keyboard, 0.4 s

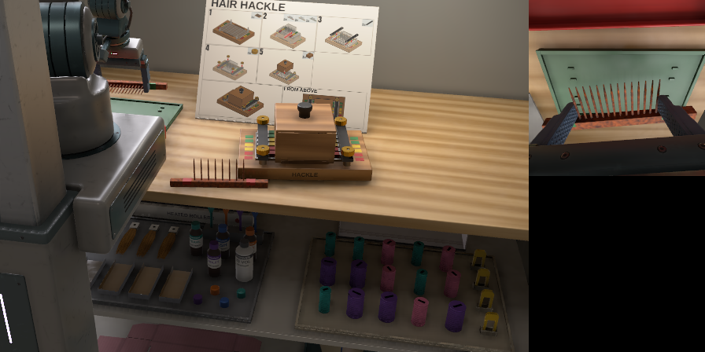R -325 627 1533, 2 97 26, -100 -1 9, 101. Base. Camera 716, 1 49 87, 100 -2 0

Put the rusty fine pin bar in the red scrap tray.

> a18 s92 e3 x10
